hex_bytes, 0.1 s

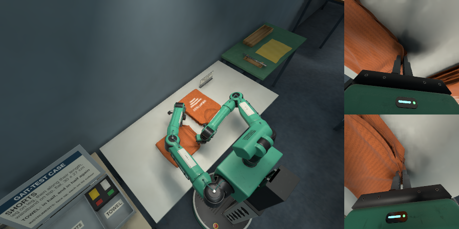R 167 1392 670, -21 97 10, 97 19 11, 7. L 22 1392 841, 6 97 -23, 27 20 94, 7. Base. Camera 2240, -3 82 56, 100 4 0

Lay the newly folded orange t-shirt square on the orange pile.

8037DF7A77F984B7DBF508017DE7A57F67A1822F49800800800
